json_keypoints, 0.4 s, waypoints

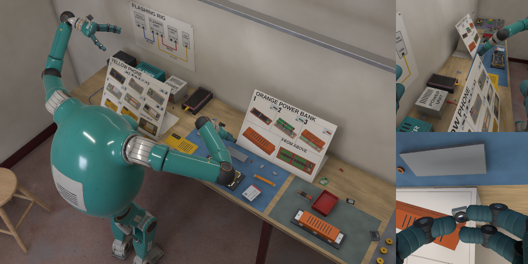R 472 -377 81, 55 -32 -77, 24 95 -22, 5, tips 0 -15 130, 12 12 132, -12 4 129. L 440 308 422, 24 -93 -30, -97 -23 -4, 126, tips 0 75 145, 12 -74 147, -12 -74 147. Base. Camera -652 -1016 1609, 53 39 -75, 57 -82 -3
{"right": {"points": [405.5, -339.1, 173.6, 468.5, -389.4, 83.9, 474.6, -365.5, 78.4], "thumb": [0.0, -14.5, 129.9], "index": [11.5, 12.1, 131.6], "middle": [-11.5, 3.7, 128.6]}, "left": {"points": [411.5, 418.8, 457.3, 368.8, 290.6, 418.8, 510.7, 324.8, 424.5], "thumb": [0.0, 75.1, 145.4], "index": [11.5, -74.1, 146.5], "middle": [-11.5, -74.1, 146.5]}, "base": [0.0, 0.0, 0.000]}

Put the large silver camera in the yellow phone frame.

{"right": {"points": [405.7, -338.8, 173.7, 469.3, -386.9, 83.4, 474.2, -368.0, 79.0], "thumb": [0.0, -9.1, 126.7], "index": [11.5, 4.2, 127.6], "middle": [-11.5, 4.4, 128.5]}, "left": {"points": [411.3, 419.0, 457.1, 368.8, 290.7, 418.8, 510.7, 325.2, 424.5]}, "base": [-0.7, 9.6, -0.146]}
